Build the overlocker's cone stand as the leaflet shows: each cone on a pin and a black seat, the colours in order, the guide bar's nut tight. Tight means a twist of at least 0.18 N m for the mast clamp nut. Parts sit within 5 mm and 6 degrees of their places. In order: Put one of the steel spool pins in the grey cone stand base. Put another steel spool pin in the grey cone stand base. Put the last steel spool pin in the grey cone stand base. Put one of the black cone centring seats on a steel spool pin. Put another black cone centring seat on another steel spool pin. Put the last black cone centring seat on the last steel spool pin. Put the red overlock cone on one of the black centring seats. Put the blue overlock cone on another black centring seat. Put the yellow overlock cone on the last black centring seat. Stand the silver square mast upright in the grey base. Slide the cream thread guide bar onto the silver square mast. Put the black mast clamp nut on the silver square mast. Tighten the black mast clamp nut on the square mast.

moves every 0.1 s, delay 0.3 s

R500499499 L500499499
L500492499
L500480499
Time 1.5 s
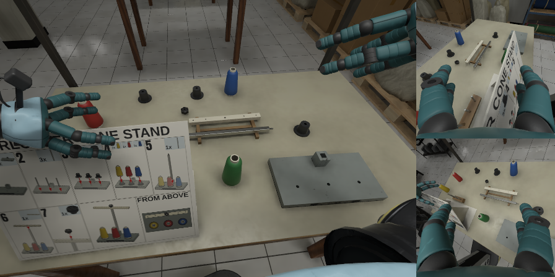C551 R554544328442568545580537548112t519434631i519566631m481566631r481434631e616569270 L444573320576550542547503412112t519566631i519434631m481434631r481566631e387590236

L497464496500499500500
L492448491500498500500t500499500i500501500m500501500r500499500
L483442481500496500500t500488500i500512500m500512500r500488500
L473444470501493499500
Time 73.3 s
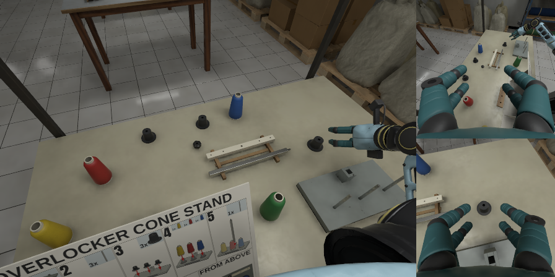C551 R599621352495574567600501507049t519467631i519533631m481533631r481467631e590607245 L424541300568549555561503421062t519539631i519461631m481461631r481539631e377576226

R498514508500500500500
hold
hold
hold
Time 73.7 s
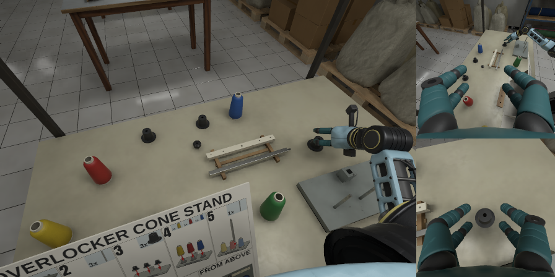C551 R598632360498573568600500504049t519467631i519533631m481533631r481467631e588609249 L425541300568549555561503421062t519539631i519461631m481461631r481539631e377576226

hold
R500507505
R499513510
R499518514
R499518514
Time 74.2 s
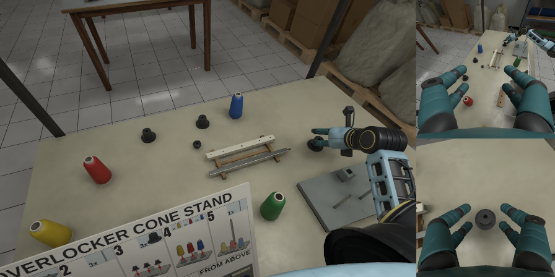C551 R598633361498573568600500504049t519467631i519533631m481533631r481467631e588609250 L425541300568549555561503421062t519539631i519461631m481461631r481539631e377576227

R499513509
hold
hold
Rt500505500i500495500m500494500r500506500
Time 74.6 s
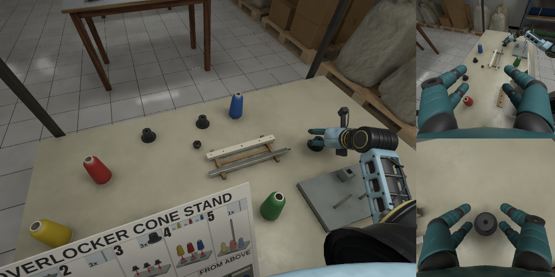C551 R597639365497573568600500504049t519467631i519533631m481533631r481467631e587610253 L425541300568549555561503421062t519539631i519461631m481461631r481539631e377576226

Rm500490500r500510500
Rt500505500i500495500m500495500r500505500
Rt500506500i500494500m500494500r500505500
Rt500506500i500494500r500504500
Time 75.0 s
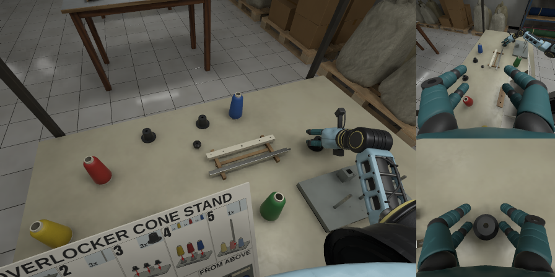C551 R597640366497573568600500504045t519470631i519531631m481531631r481469631e587610253 L425541300568549555561503421062t519539631i519461631m481461631r481539631e377576227

Rt500504499i500494499m500493499r500506499
Rt500510497i500484495m500483495r500517495
Rt500501500i500499500m500499500r500501500
Rr500501500
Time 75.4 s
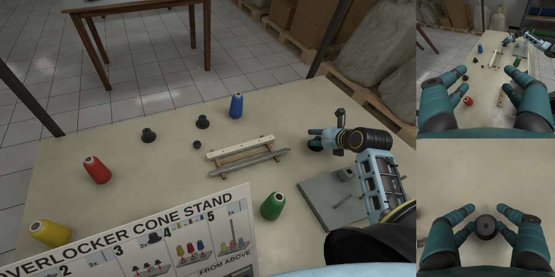C551 R597640366497573568600500504032t519477631i519524631m481524631r481476631e587610253 L425541300568549555561503421062t519539631i519461631m481461631r481539631e377576227

Rt500496501
hold
Rt500499500m500498499
Rr500502500
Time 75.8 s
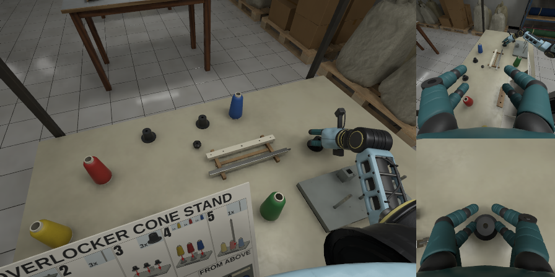C551 R597640366497573568600500504025t519479631i519521631m481524632r481476631e587610253 L425541300568549555561503421062t519539631i519461631m481461631r481539631e377576227

hold
hold
Rm500497499
R501494499r500503500
R501485498
